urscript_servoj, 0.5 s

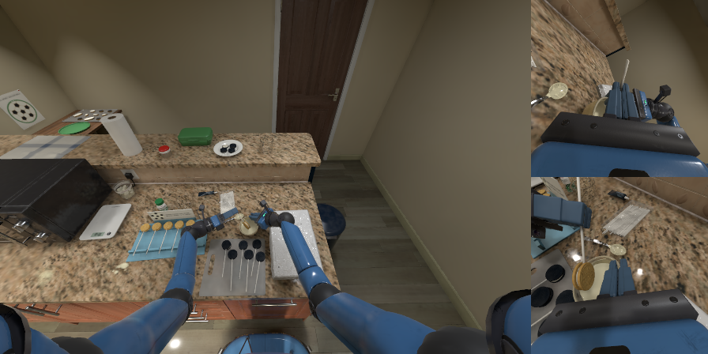R joints -15 18 68 46 -48 116, 636 54 994, 48 68 -56, 84 -54 6, 6. L joints 14 18 57 93 -70 129, 636 140 1046, 57 -82 -4, -46 -36 81, 3. Torso joints 845. Base. Camera 113 -2 1775, 72 -1 -69, -2 -100 0
servoj([-0.2593, 0.3184, 1.1895, 0.7984, -0.8330, 2.0274]) # right
rq_move(240) # right
servoj([0.2457, 0.3074, 0.9987, 1.6291, -1.2144, 2.2513]) # left
rq_move(246) # left
set_torso([0.845])
set_base([0.000, 0.000, 0.0000])

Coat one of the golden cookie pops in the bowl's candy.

servoj([-0.2583, 0.3162, 1.1948, 0.7995, -0.8367, 2.0303]) # right
rq_move(255) # right
servoj([0.2408, 0.3645, 0.7792, 1.6707, -1.1997, 2.0749]) # left
rq_move(239) # left
set_base([0.000, 0.000, 0.0002])
